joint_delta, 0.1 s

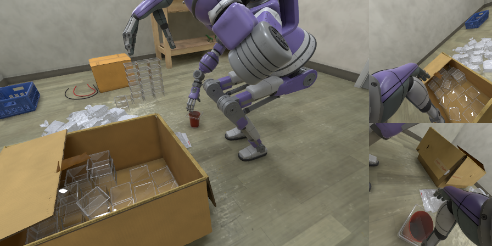R joints 1 42 -3 94 96 -28 -93, 250 -303 177, 0 0 -100, 64 77 0, 96, tips 15 -29 113, 21 123 114, 4 123 115, -12 123 111. L joints 115 59 -29 130 72 -110 52, 530 240 726, 0 0 -100, -100 0 0, 96, tips 15 12 123, 21 -106 124, 4 -106 125, -12 -107 122. Torso joints 10. Camera 561 788 841, -16 -80 -58, -97 23 -5

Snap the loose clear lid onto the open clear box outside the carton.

R517487496475506491479500t500503501i500498501m500498501r500498502
